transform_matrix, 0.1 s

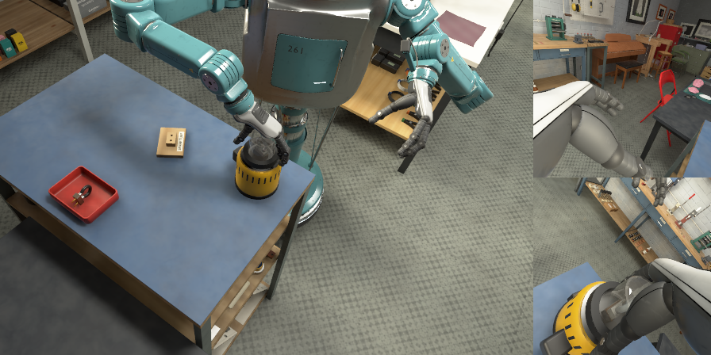R 501 -130 131, 0 -3 -100, 34 94 -3, 96, tips 15 -13 122, 21 102 125, 4 106 126. L 499 151 216, 38 -67 -64, -87 -50 0, 90, tips 15 6 124, 21 -99 126, 4 -99 126. Base. Camera 1117 -178 851, -60 7 -80, -2 99 10
right matrix: -0.942 0.336 0.003 0.501 0.336 0.941 -0.034 -0.130 -0.014 -0.031 -0.999 0.131; gripper: 0.096; thumb: 0.015 -0.013 0.122; index: 0.021 0.102 0.125; middle: 0.004 0.106 0.126
left matrix: 0.321 -0.866 0.384 0.499 -0.554 -0.501 -0.666 0.151 0.769 0.001 -0.640 0.216; gripper: 0.090; thumb: 0.015 0.006 0.124; index: 0.021 -0.099 0.126; middle: 0.004 -0.099 0.126
base: 0.000 0.000 0.000

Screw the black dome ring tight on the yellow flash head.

right matrix: -0.996 -0.093 0.006 0.502 -0.093 0.995 -0.035 -0.130 -0.003 -0.035 -0.999 0.130; thumb: 0.016 -0.012 0.123; index: 0.021 0.108 0.123
left matrix: 0.321 -0.866 0.384 0.500 -0.553 -0.500 -0.666 0.152 0.769 0.001 -0.640 0.216; thumb: 0.015 0.005 0.124; middle: 0.005 -0.100 0.126
